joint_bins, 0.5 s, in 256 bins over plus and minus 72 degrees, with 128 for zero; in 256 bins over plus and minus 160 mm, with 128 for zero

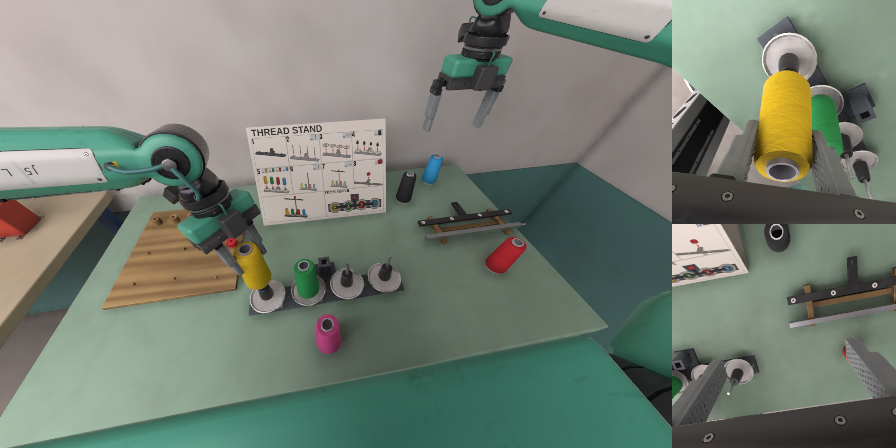R joints 131 51 -116 91 115 -97 36, 585 -352 1102, 0 0 -100, 0 -100 0, 110. L joints 113 44 -104 127 -61 73 -57, 397 113 957, -20 -20 -96, 72 -69 0, 46. Torso joints 530. Base. Camera 133 -13 1319, 66 -11 -74, -16 -99 0

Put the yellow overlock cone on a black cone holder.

128 128 128 128 128 128 128 255 119 126 118 130 114 118 129 83 127 128 128 128
